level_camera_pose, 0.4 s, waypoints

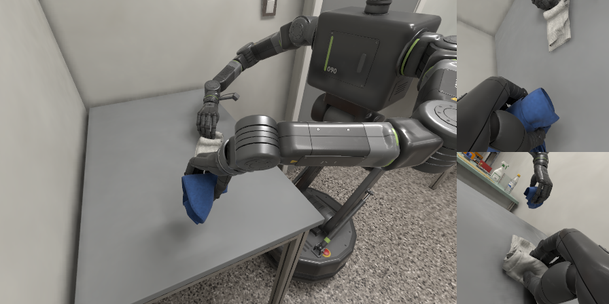R -64 501 735, -2 81 -59, -5 -59 -81, 5, tips 18 44 120, 22 65 126, 3 63 125, -13 59 122, -28 59 109. L -47 403 359, -27 95 -15, 49 0 -87, 16, tips 15 -32 124, 21 -63 125, 4 -63 125, -12 -58 122, -27 -60 110. Base. Camera 707, 0 62 78, 100 0 0
R484625434498581441495441419005t500500500i500500500m500500500r500500500l500500500 L488601340473595485549500413016t500500500i500500500m500500500r500500500l500500500 B500500500

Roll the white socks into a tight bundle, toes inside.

R484620431500595468499468405001t503531481i498473488m502485494r500496500l500499500 L488601339473595485549500413015t500499500l500499500
